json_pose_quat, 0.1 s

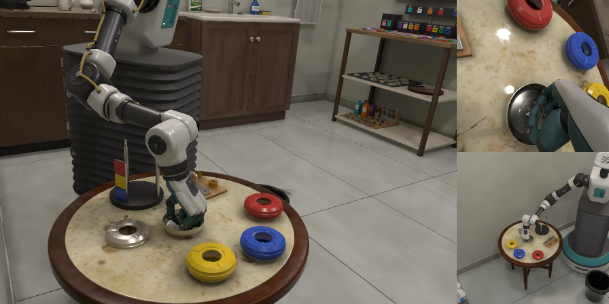R 433 -524 508, -36 -8 -93, 92 16 -37, 0, tips 18 40 107, 19 51 108, 7 44 63, -10 43 56, -22 42 51. Base. Camera 791 -1237 1030, -30 87 -38, 93 35 6
{"arm": {"position": [0.433, -0.524, 0.508], "rotation": [0.112, -0.630, -0.754, 0.149], "gripper": 0.000, "thumb": [0.018, 0.040, 0.107], "index": [0.019, 0.051, 0.108], "middle": [0.007, 0.044, 0.063], "ring": [-0.010, 0.043, 0.056], "little": [-0.022, 0.042, 0.051]}, "base": [0.000, 0.000, 0.000]}

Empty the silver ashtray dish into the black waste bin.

{"arm": {"position": [0.431, -0.525, 0.518], "rotation": [0.104, -0.631, -0.756, 0.137], "thumb": [0.018, 0.047, 0.101], "index": [0.020, 0.048, 0.103], "middle": [0.007, 0.044, 0.066], "ring": [-0.010, 0.042, 0.058], "little": [-0.022, 0.041, 0.053]}}
